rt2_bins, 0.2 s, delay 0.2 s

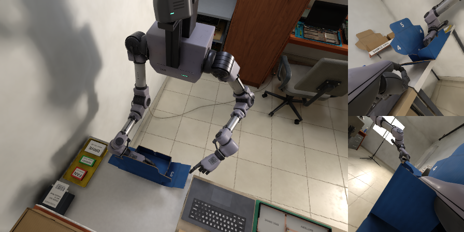R 480 -32 805, 5 41 -91, 7 91 41, 0, tips 33 78 94, 26 110 121, 5 40 64, -11 37 59, -27 36 54. L 407 280 853, 33 -24 -91, -74 53 -41, 0, tips 32 -78 95, 26 -110 121, 5 -40 64, -11 -37 59, -27 -36 55. Base. Camera 769 242 1921, -51 -18 -84, -35 94 1

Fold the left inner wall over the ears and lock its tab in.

0 128 128 128 128 128 128 255 128 128 128 128 128 128 128 128 128 128 128 128 128 128 128 128 128 128 128 128 128 30 122 153 129 128 129 128 128 94 144 125 88 152 121 92 154 128 128 128
